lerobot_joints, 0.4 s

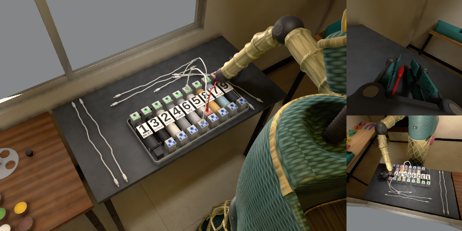R joints 93 -2 17 74 -119 -68 -27, 912 -215 45, 58 -69 -44, -76 -65 0, 28. Torso joints 824. Base. Camera -213 464 1295, 56 -14 -82, -22 -98 2
{"j1.pos": 93.4, "j2.pos": -1.7, "j3.pos": 17.1, "j4.pos": 74.3, "j5.pos": -118.9, "j6.pos": -67.8, "j7.pos": -27.5, "grip.pos": 25, "t1.pos": 824.5, "forward.pos": 0.0, "left.pos": 0.0, "turn_left.pos": 0.0}

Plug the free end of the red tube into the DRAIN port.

{"j1.pos": 91.9, "j2.pos": -2.0, "j3.pos": 17.4, "j4.pos": 72.0, "j5.pos": -117.1, "j6.pos": -68.0, "j7.pos": -28.2, "grip.pos": 25, "t1.pos": 824.3, "forward.pos": -0.1, "left.pos": 0.0, "turn_left.pos": 0.0}
